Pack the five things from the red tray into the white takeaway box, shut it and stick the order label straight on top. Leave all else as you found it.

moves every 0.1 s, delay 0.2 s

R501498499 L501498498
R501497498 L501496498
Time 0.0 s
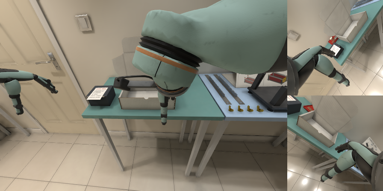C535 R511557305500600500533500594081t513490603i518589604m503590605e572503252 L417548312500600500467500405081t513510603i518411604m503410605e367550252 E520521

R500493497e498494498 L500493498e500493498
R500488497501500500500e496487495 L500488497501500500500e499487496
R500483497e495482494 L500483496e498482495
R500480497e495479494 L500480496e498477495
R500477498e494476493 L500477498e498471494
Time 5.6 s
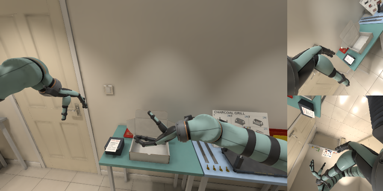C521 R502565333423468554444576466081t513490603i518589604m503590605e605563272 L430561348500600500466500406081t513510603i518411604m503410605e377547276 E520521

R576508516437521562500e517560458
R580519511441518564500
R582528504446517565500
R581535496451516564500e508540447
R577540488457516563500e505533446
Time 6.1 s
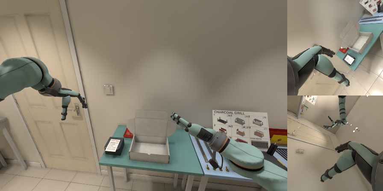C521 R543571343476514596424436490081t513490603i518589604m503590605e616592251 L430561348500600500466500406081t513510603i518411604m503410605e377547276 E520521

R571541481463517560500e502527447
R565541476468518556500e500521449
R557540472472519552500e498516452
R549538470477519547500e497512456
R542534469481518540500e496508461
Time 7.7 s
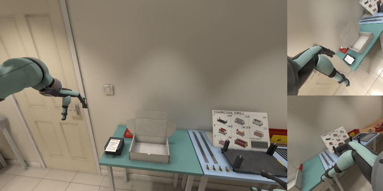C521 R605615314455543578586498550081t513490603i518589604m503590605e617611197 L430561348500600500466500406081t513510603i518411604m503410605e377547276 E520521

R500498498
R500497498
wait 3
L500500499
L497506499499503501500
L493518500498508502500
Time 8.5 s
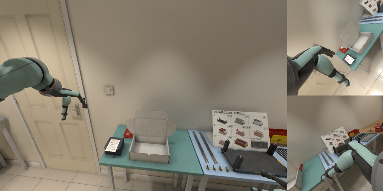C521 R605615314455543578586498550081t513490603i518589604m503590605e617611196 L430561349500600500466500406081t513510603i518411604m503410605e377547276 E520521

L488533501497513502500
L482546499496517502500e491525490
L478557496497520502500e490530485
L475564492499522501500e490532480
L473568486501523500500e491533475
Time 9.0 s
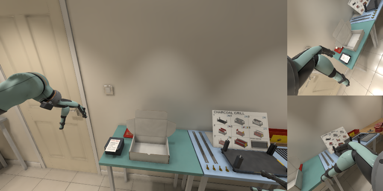C521 R605615314455543578586498550081t513490603i518589604m503590605e617611196 L423579348496600495446494416081t513510603i518411604m503410605e373559273 E520521

L473568481504522501500e493533472
L475564477506520501500e495530469
L477558474507517501500e497524468
L480550474507514501500e498517468
L484538477506511502500e500513475
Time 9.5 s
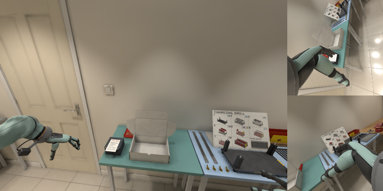C521 R605615314455543578586498551081t513490603i518589604m503590605e618611196 L410614341495600502419497442081t513510603i518411604m503410605e370574260 E520521

L488526483504508502500e501510483
L494514490503504501500e501505490
Le500500496
hold
L501499500
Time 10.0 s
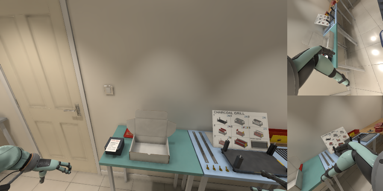C521 R605615314455543578586498550081t513490603i518589604m503590605e618611197 L402634331495599513410501457081t513510603i518411604m503410605e370581247 E520521

hold
L500498500
hold
B501502498
B506507494
B513513488
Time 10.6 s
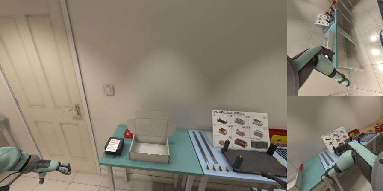C521 R605615314455543578586498550081t513490603i518589604m503590605e618611197 L402634331494599513410501457081t513510603i518411604m503410605e370581247 E520521

R498500504500500500500 B519520482
B525527476
B531533471
B536538466
B539542462
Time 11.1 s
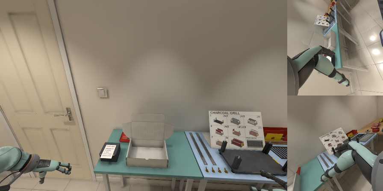C521 R605615315455543579586498550081t513490603i518589604m503590605e617612198 L402633332494599513410501457081t513510603i518411604m503410605e369581249 E520521

B542545460
R501499501 B545546458
B546547457
L502499502 B546547456
B545547457
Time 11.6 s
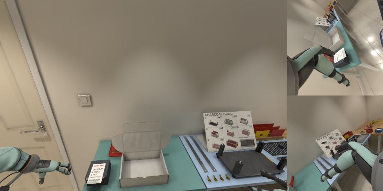C521 R605614314455543579586498550081t513490603i518589604m503590605e618611197 L402634331495599513410501457081t513510603i518411604m503410605e370581248 E520521

B543545459
B540542462
B536538466
B531533470
B526527475
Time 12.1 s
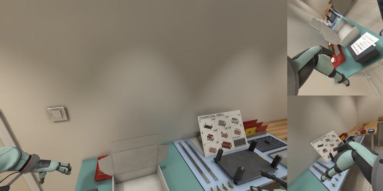C521 R606614314455543578586498550081t513490603i518589604m503590605e619611195 L402634330495599513410501457081t513510603i518411604m503410605e371580246 E520521

B520521481
B513515487
B507508493
hold
hold
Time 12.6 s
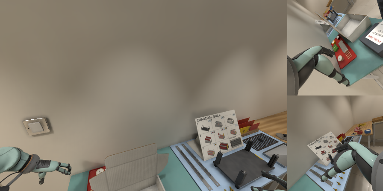C521 R606615313455543578586498550081t513490603i518589604m503590605e618611194 L402634330495599513410500457081t513510603i518411604m503410605e371580245 E520521

hold
hold
hold
hold
hold
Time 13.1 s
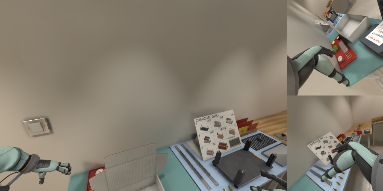C521 R605615314455543579586498550081t513490603i518589604m503590605e617611197 L402634331494599513410501457081t513510603i518411604m503410605e369581248 E520521

hold
hold
hold
Lt500503499i500496498m500498499
Lt500510495i500489494m500493496
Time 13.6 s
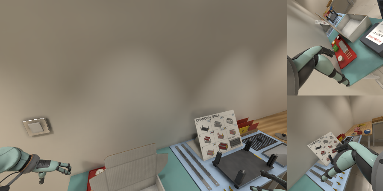C521 R605615314455543578586498550081t513490603i518589604m503590605e617611197 L402634331494599513410501457081t513510603i518411604m503410605e370581247 E520521

Lt498515491i500484490m500487492
Lt500517488i500482488m500486491
Lt500512490i500487490m500486490
Lt500507493i500491492m500490492
Li500494494
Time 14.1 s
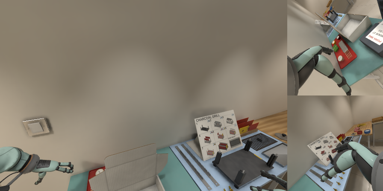C521 R605615314455543578586498550081t513490603i518589604m503590605e617611196 L402634331494599513410501457081t512526594i518397597m503397597e370581247 E520521

Lt501501499i500495495
Lt501501499i500496495
Li500496496 E500503
Li501497495 E497521
Li501497496 E493550
Li501498496 E490579
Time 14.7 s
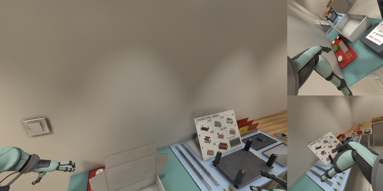C521 R605614314455543578586498551081t513490603i518589604m503590605e617611197 L402634331494599513410501457081t513531589i517391593m503389591e370580247 E520522

Li500500499 E488593
E489585
E493558
hold
hold
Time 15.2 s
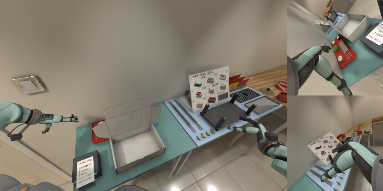C545 R600604321451543576583498555081t513490603i518589604m503590605e619601205 L396623327494599513412501452081t513531589i518389589m503389591e369570242 E516545

hold
hold
hold
hold
L512509515498501501500t500499502i500503502m500502502
L524519530496501502500t500493506i500509506m500507506
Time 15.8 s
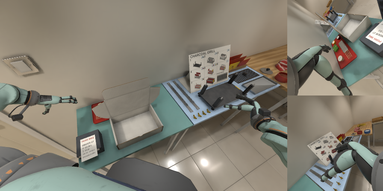C549 R599602323450543576583498556081t513490603i518589604m503590605e619599206 L396622327494599513412501452081t513531589i518389590m503389591e369568241 E516549

L527523535496501503500t500489509i500513509m500512509
L526525535497501503500t500489508i500512509m500512509
L525526533498502503500i500510507m500512508
L525527532499502503500t500496503i500511507m500512507
L525527531499502503500t500497502i500512505m500513504
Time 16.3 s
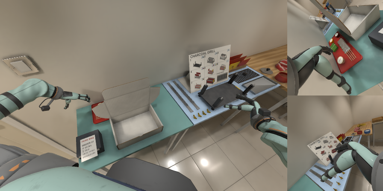C549 R599602322451543576583498556081t513490603i518589604m503590605e619599206 L409636344489599506411493454081t513520598i518403600m503403601e373574265 E516549

L526527531499502503500t500495503i500513504m500513502
L525529530500502503500t500494503i500511501m500511500
L522532527501503503500t500492503i500507500m500505500
L515534518t500489503m500504500
L508532508501502502500t500488502i500501500
